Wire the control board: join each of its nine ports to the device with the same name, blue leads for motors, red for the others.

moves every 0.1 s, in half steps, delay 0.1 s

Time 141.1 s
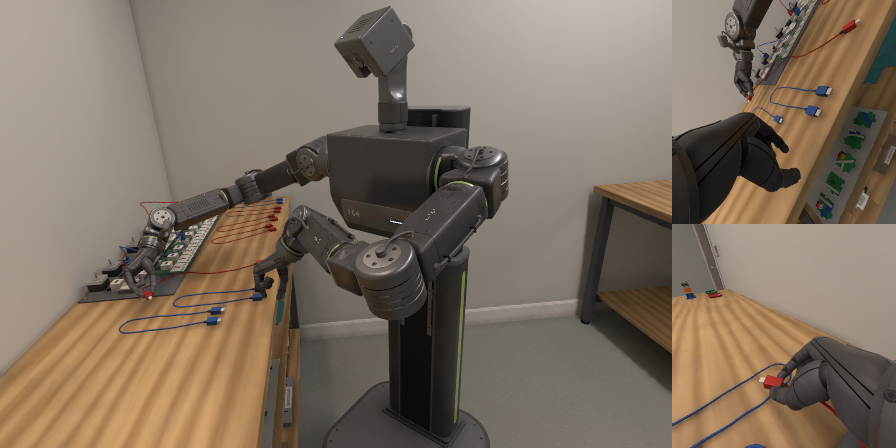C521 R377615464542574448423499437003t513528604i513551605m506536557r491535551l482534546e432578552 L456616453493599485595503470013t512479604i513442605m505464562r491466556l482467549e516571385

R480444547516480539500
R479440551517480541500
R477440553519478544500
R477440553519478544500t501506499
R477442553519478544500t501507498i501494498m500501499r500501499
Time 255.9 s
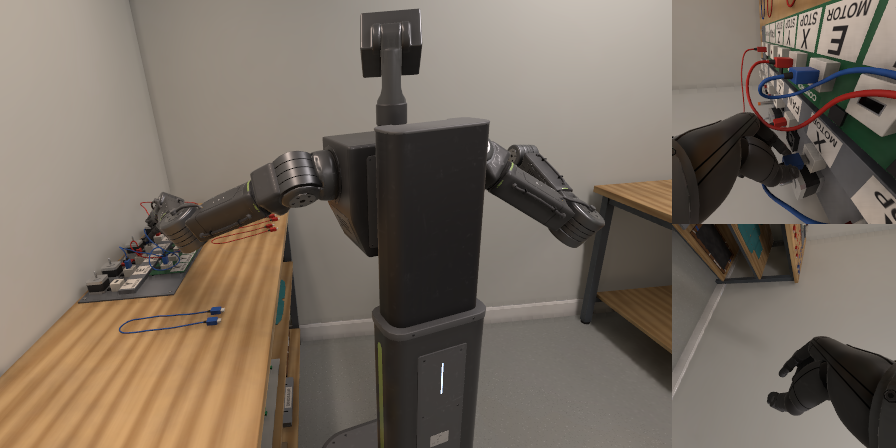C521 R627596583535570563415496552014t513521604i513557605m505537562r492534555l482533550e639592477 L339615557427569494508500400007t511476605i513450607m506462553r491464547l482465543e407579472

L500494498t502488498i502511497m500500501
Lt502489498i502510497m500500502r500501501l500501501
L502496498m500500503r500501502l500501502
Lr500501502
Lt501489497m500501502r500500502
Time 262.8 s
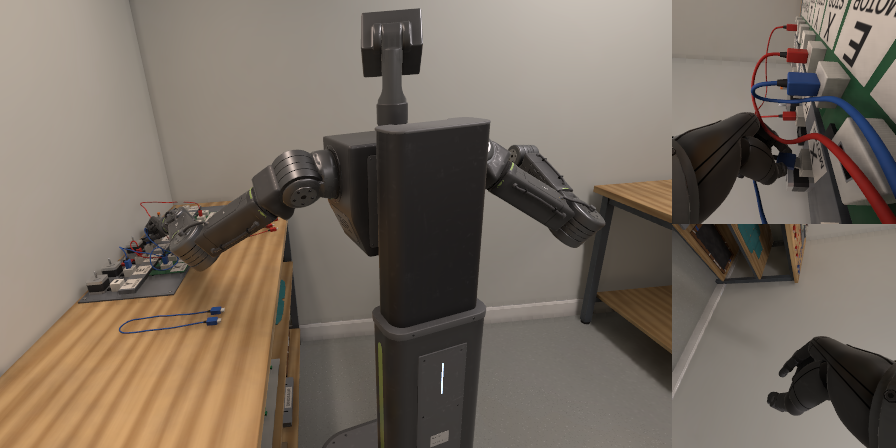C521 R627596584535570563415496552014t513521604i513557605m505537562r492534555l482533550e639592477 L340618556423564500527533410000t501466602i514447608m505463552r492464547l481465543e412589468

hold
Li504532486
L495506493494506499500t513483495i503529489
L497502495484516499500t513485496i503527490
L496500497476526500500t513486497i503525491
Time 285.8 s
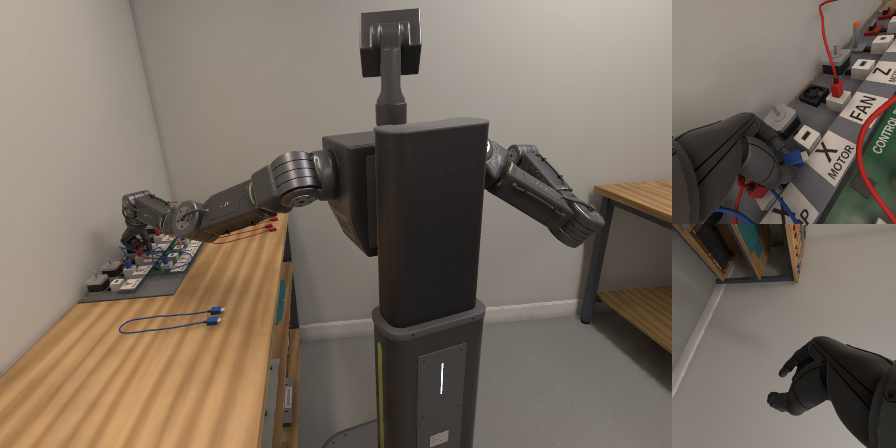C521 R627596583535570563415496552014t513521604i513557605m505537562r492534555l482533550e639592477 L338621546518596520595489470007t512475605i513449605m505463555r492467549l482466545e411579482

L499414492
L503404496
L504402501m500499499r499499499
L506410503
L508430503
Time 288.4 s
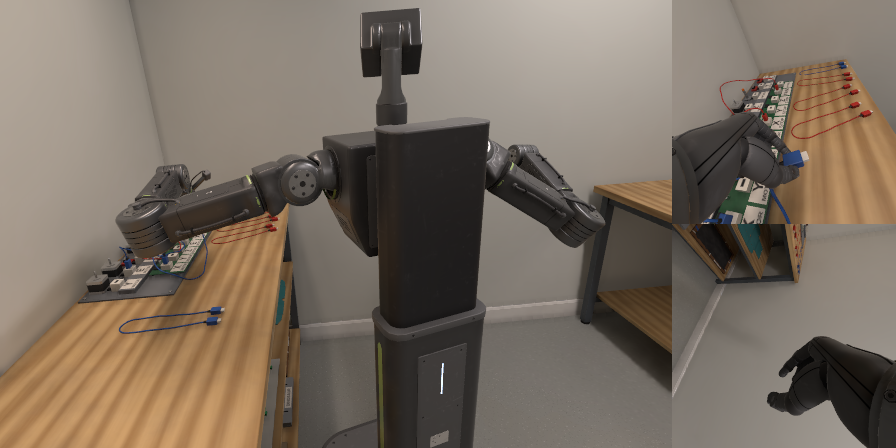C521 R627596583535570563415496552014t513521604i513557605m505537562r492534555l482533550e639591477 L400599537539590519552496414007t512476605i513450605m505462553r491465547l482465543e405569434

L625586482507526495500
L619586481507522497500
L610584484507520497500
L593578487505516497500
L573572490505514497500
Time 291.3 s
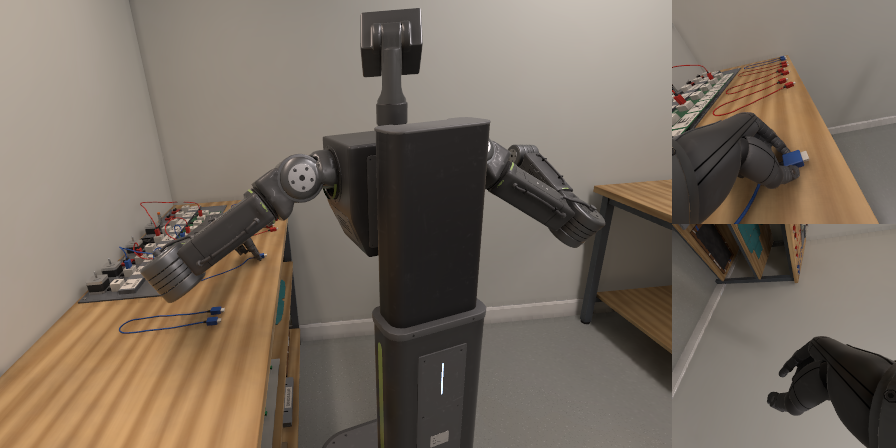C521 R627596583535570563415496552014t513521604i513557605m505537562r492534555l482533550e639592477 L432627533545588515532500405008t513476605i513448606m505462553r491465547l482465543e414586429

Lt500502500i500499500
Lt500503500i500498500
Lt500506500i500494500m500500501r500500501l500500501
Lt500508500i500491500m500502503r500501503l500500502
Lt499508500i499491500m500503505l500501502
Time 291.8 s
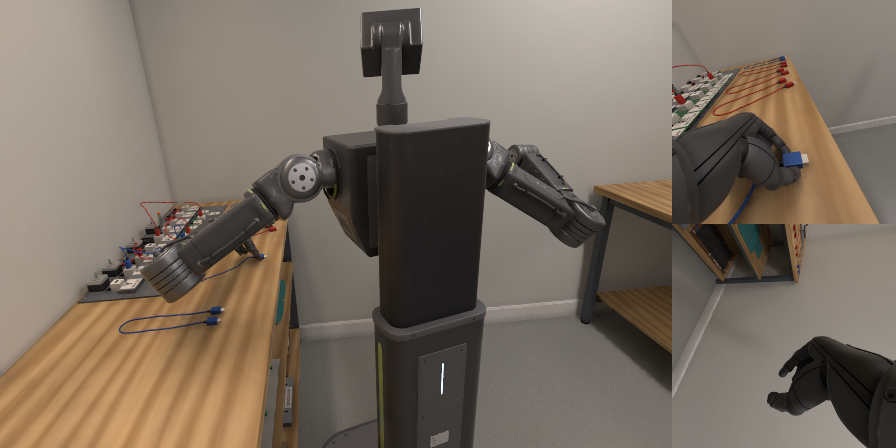C521 R627596583535570563415496552014t513521604i513557605m505537562r492534555l482533550e639592477 L432627533545588515532500405012t514479604i513445605m505462553r491465548l482465543e414586429

Li499492500m500501506r500501505l500502504
Lm500500505r500500504l500501503
Lm500499504r500500503l500500503
L498500500t499498500i500499500r500500503l501500503
L490482496t499493499i500505499m500500501r500500501l501500502
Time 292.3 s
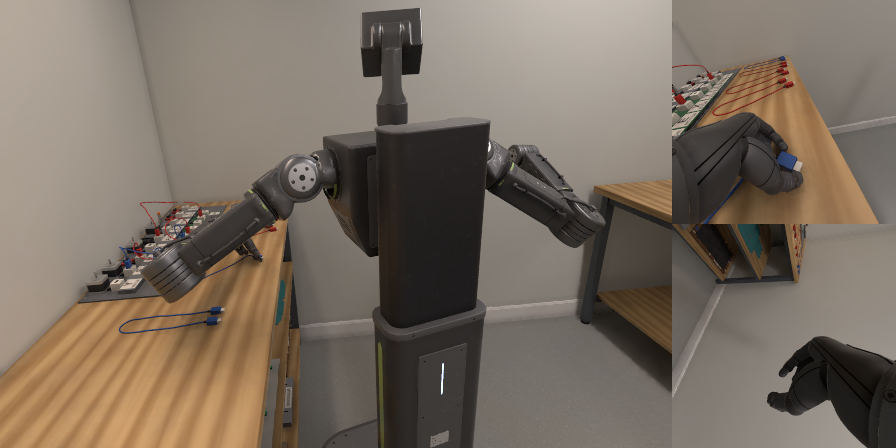C521 R627596583535570563415496552014t513521604i513557605m505537562r492534555l482533550e639592477 L432627533545588515532500405020t513484604i513439605m505464561r492466554l482467548e414586429

L479460492t500488498i501510498m500500497r500499498l501500498
L473444489i501510498m500500497r500500497l501500498
L471444489i501506499m500500497l501500498
L479458492t499507502i499493502m500500502r500500502l500500501
Lm500501503r500500502
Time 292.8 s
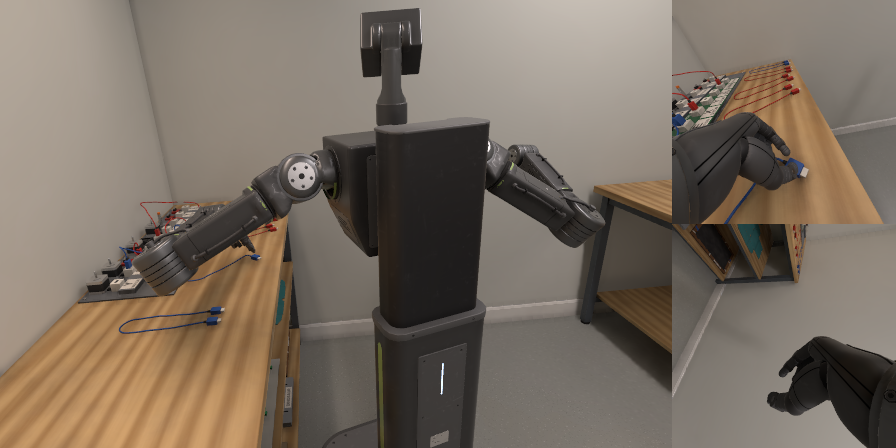C521 R627596583535570563415496552014t513521604i513557605m505537562r492534555l482533550e639592477 L427619532545588515532500405004t513473603i514448603m505464558r492466552l483467547e412581428

L496490497
Lt500503500m500500502r500500502l500500501
Lm500499501l500500501
Lr500500501l500500501
R495498495495502503500t500498500i499502500
R481498491488504512500
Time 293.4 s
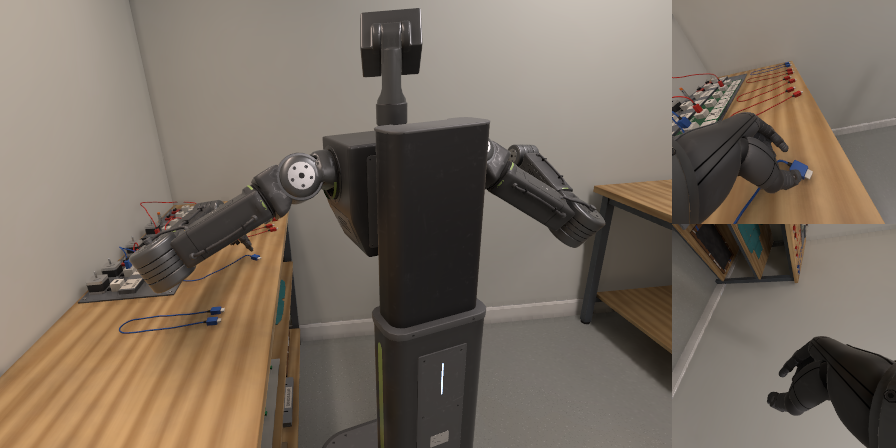C521 R627596583535570563415496552014t513521604i513557605m505537562r492534555l482533550e639592477 L427617531545588515532500405016t512481604i513440605m505464562r492466556l482467549e411579427

R466498484478506521500
R455498480471508528500i500501500
R447496477466510533500
R445496477464510535500
R445496477462510536500e520472526
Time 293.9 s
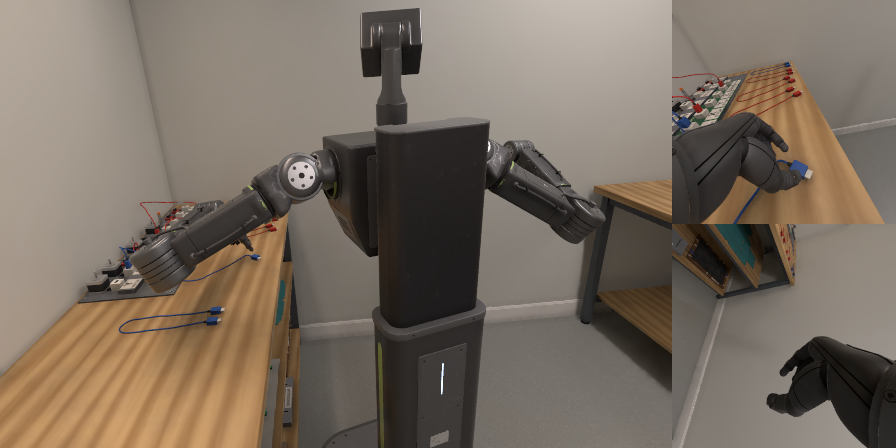C521 R621596580527582551418492556017t512519604i513560605m505537562r492534555l482533550e640590480 L427617531545588515532500405016t512481604i513440605m505464562r492466556l482467550e411579427

R445498475462510536500e525458520
R445498475462510536500e525458520
R445498475462510534500
R445500477464510535500e515472521
R445500477463510536500e515464517
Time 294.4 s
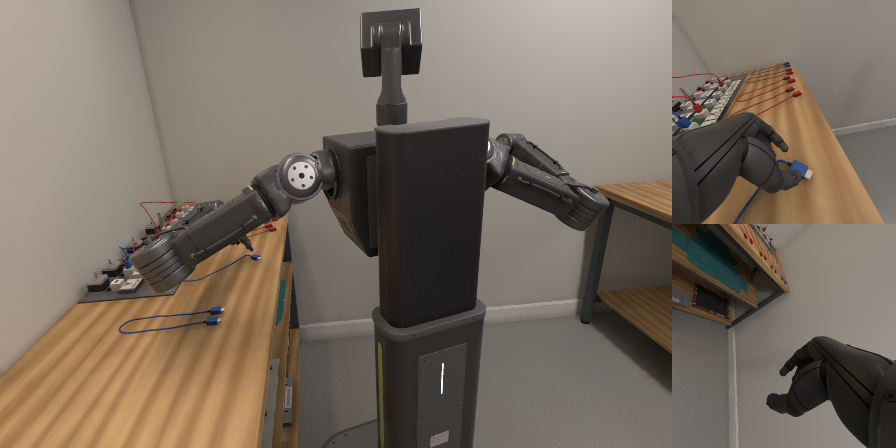C521 R608596574506597523425489566017t513519604i513560605m505537562r492534555l482533550e645582486 L427617531545588515532500405016t512481604i513440605m505464562r492466556l482467550e411580427

R445502475462510536500e513468516
R445500475462510536500e512476516
R445502475462510536500e505488517
R445502475463510536500e501494516
R447502475463510536500
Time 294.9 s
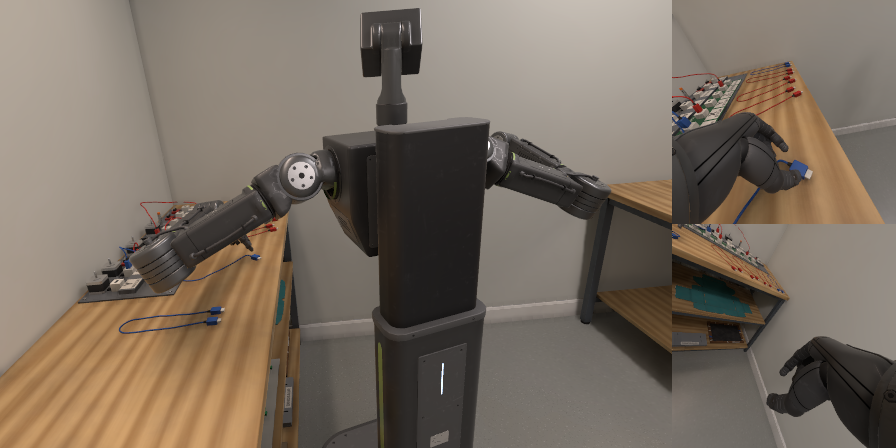C521 R597597569485599501432490573017t513519604i513560605m505537562r492534555l482533550e647578488 L427617531545588515532500405016t512481604i513440605m505464562r492466556l482467550e411579427

R447502475464510535500
R447502475464510535500
R445504475462510534500
R447504475464510535500
R449504475464510535500
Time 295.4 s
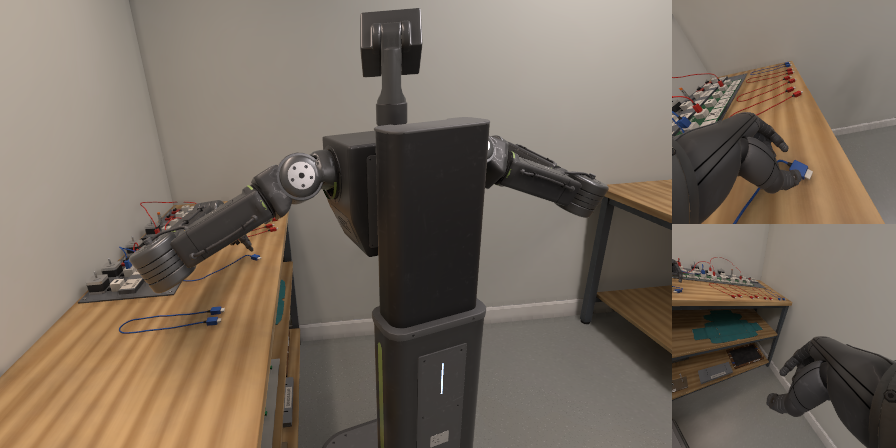C521 R586597564462590478440494580017t513519604i513560605m505537562r492534555l482533550e647578490 L427617531545588515532500405016t512481604i513440605m505464562r492466556l482467550e411579427

R455502478468510531500
R463502482473508526500
R472502485481506519500
hold
R493500495
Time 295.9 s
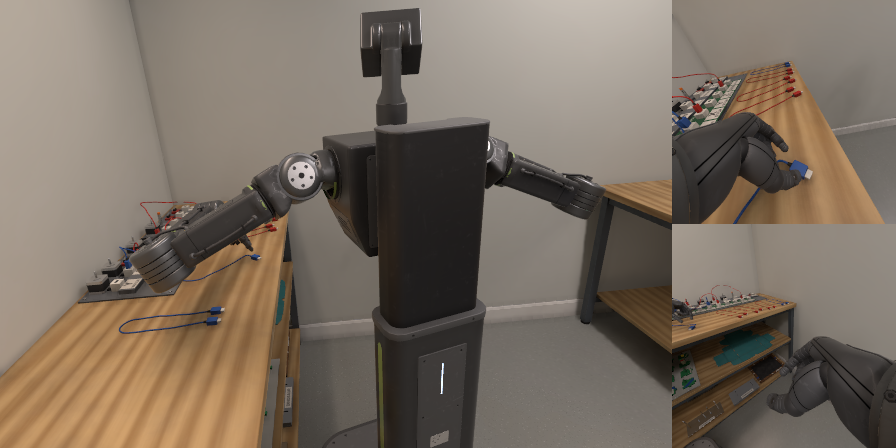C521 R576597560443574464446500584017t513519604i513560605m505537562r492534555l482533550e646580491 L427617531545588515532500405016t512481604i513440605m505464562r492466556l482467550e411579427

hold
hold
hold
B501499503
B502496512
B505492526
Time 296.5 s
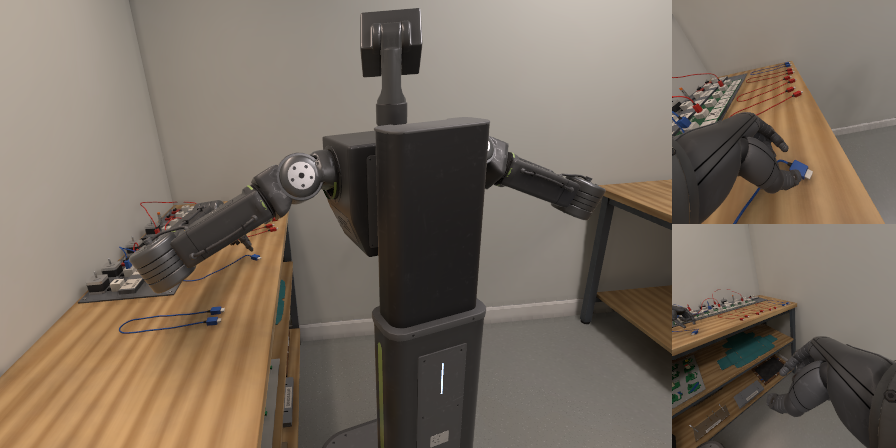C521 R575597559442572462446500584017t512519604i513560605m505537562r492534555l482533550e646580491 L426617531545588515532500405016t512481604i513440605m505464562r492466556l482467550e411579427

B509488542
B512484555
B514480565
B516478572
B517477576
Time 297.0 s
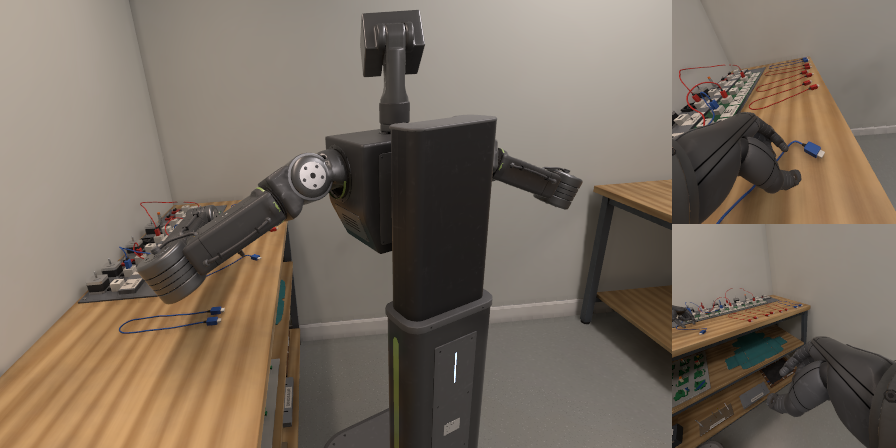C521 R563597571448572454434500575017t512519604i513560605m505537562r492534555l482533550e644580515 L420617521542588522547500412016t512481604i513440605m505464562r492466556l482467550e421579416

B517478577
B516479574
B515480568
B513482559
B510486547
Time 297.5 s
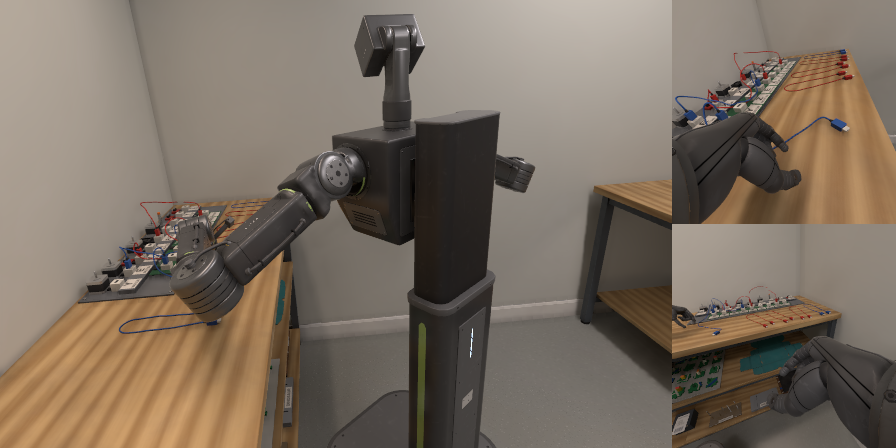C521 R536597589463572441415500553017t512519604i513560605m505537562r492534555l482533550e628580560 L414617500534588533570500428017t512481604i513440605m505464562r492466556l482467550e446579398

B507491533
B504495517
B502497509
B503497514
B507494529
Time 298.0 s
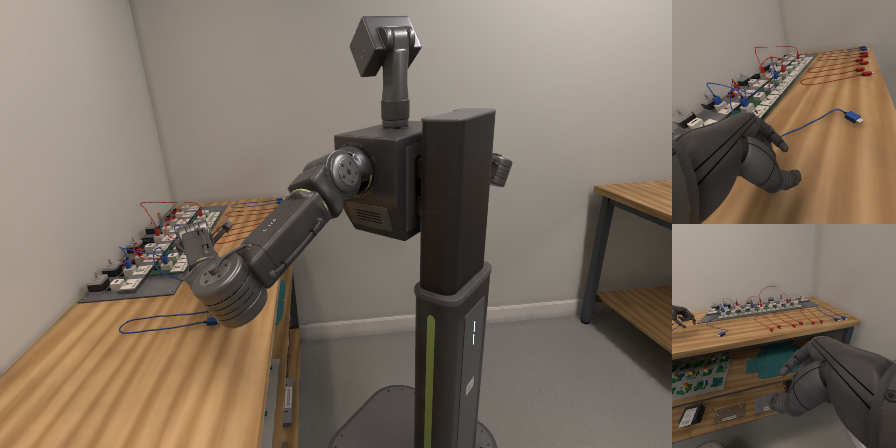C521 R527597592469572438411500545017t512519604i513560605m505537562r492534555l482533550e622580570 L413617493531588536576500435017t512481604i513440605m505464562r492466556l482467550e453579395

B512490545
B516487558
B519486567
B520485574
B521484577
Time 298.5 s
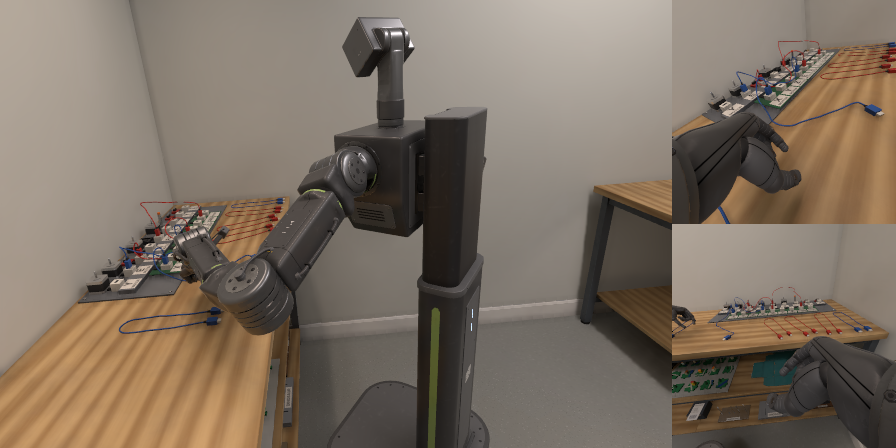C521 R504597597481572433404500528017t512519604i513560605m505537562r492534555l482533550e600580595 L411617478524588541587500450017t512481604i513440605m505464562r492466556l482467550e470579388

B521483577
B520484573
B518486567
B516488557
B512491545
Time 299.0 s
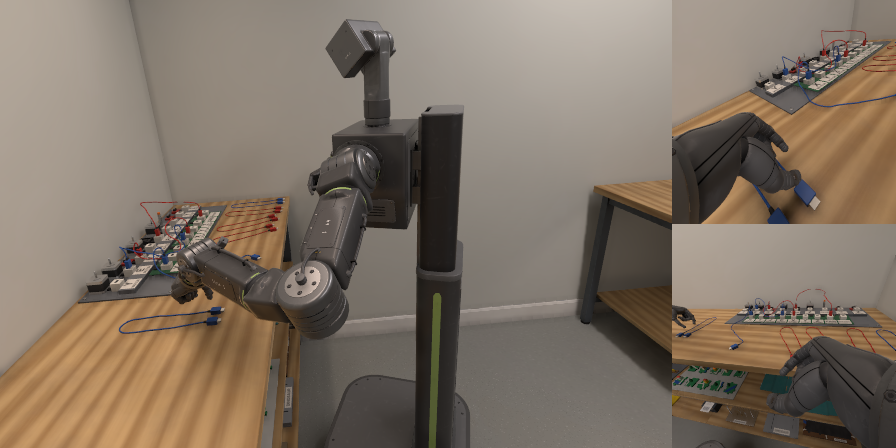C521 R475597596497572430400500505017t512519604i513560605m505537562r492534555l482533550e572580614 L412617459514588546596500472017t512481604i513440605m505464562r492466556l482467550e488579386

B508494530
B504497515
B501497509
B499494517
B499489533
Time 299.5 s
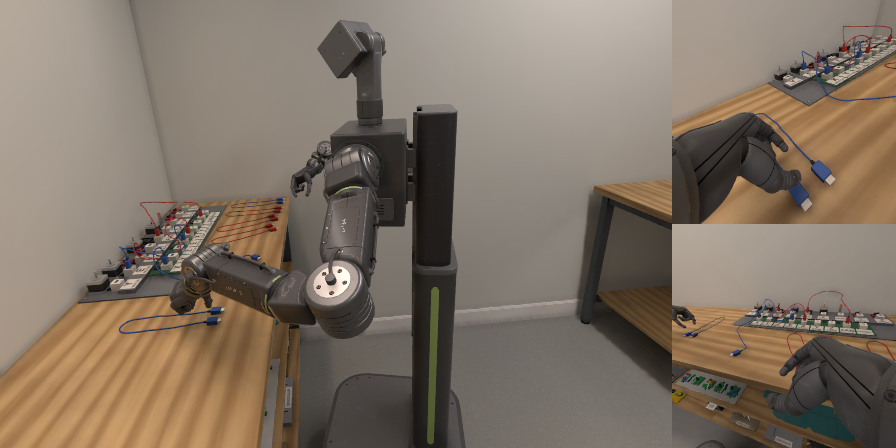C521 R463597593504572431400500495017t512519604i513560605m505537562r492534555l482533550e558580621 L414617450509588547598500482017t512481604i513440605m505464562r492466556l482467550e497579385

B499484548
B499480559
B499477568
B499475574
B500474577
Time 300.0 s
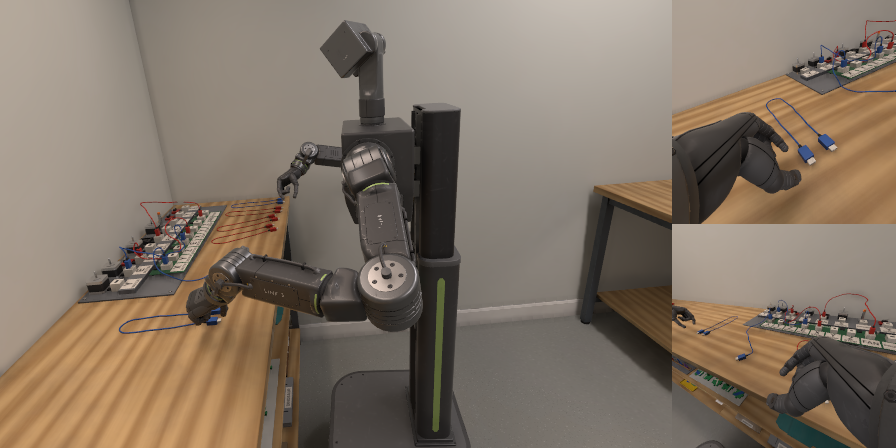C521 R451597588516572432403500478017t512519604i513560605m505537562r492534555l482533550e539580632 L427617439501588548600500499017t512481604i513440605m505464562r492466556l482467550e520579389

B500475576
B500477571
B499479563
B499482552
B499487539
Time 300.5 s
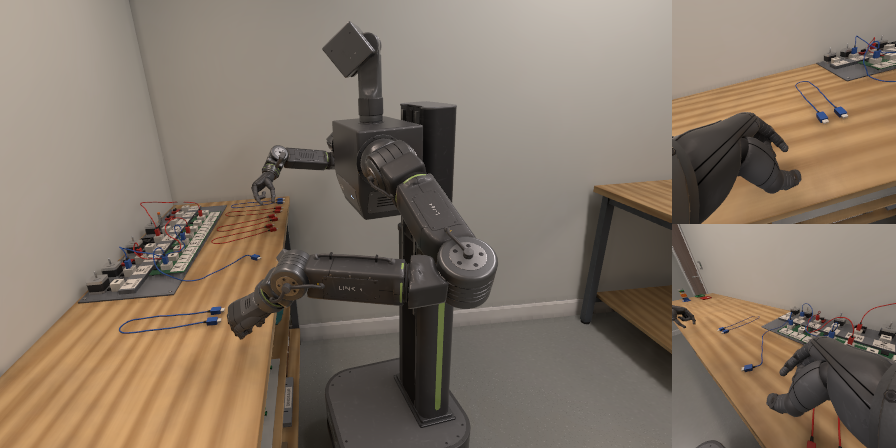C521 R433597577533572439412500453017t512519604i513560605m505537562r492534555l482533550e507580642 L449617426489588546597500524017t512481604i513440605m505464562r492466556l482467550e551579402

B499493524
B499497511
B498497511
B496494522
B493490538
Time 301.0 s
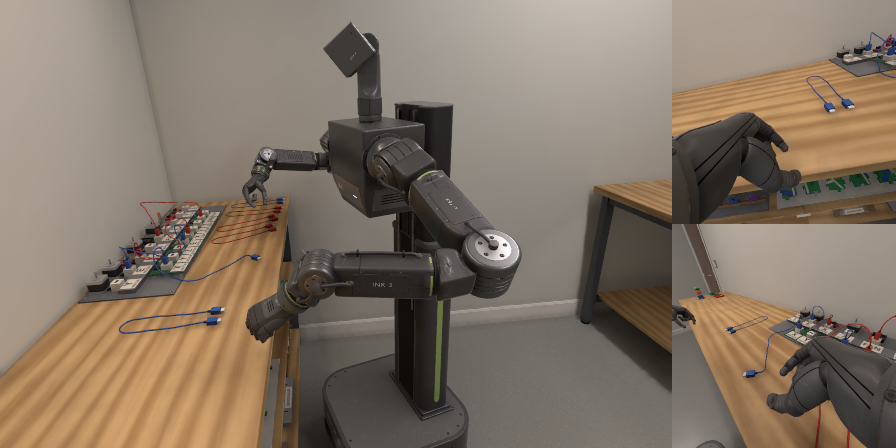C521 R429597571538572442416500446017t512519604i513560605m505537562r492534555l482533550e497580643 L457617423485588545594500533017t512481604i513440605m505464562r492466556l482467550e561579408

B491486552
B489482563
B488480571
B487479576
B487479577
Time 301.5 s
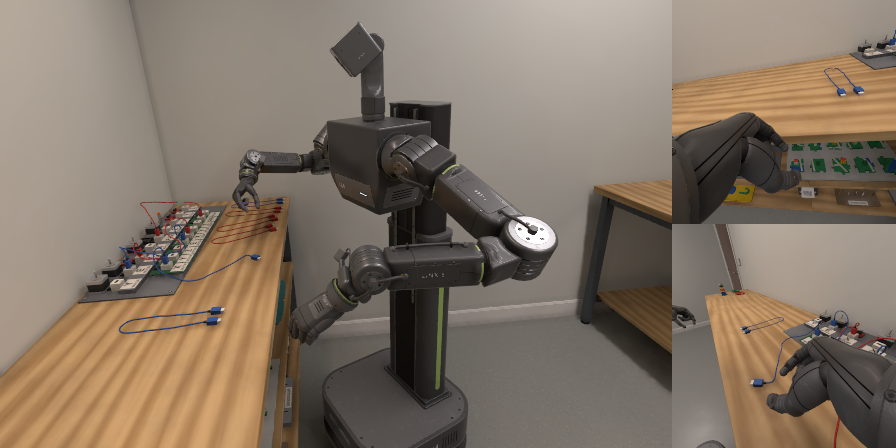C521 R424597560548572450428500431017t512519604i513560605m505537562r492534555l482533550e478580643 L480617419476588541587500550017t512481604i513440605m505464562r492466556l482467550e585579424

B487479575
B488481570
B489483562
B491487551
B493490537
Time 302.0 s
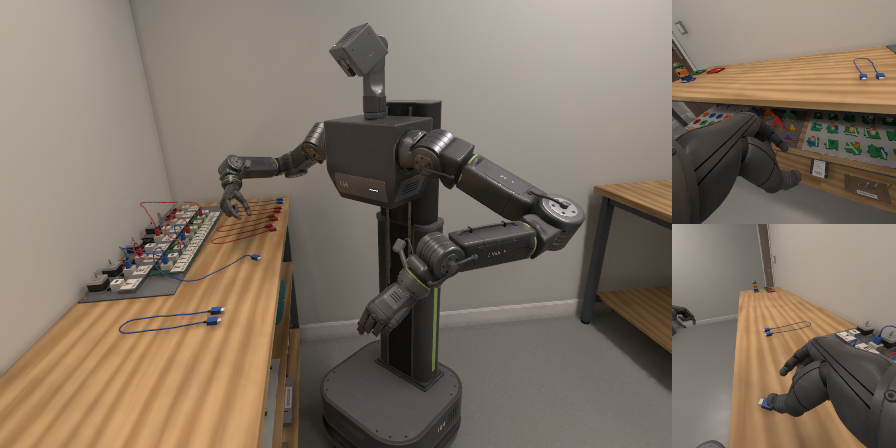C521 R422597543559572464448500415017t512519604i513560605m505537562r492534555l482533550e452580637 L512617422467588534571500570017t512481604i513440605m505464562r492466556l482467550e612579453

B496494522
hold
hold
hold
hold
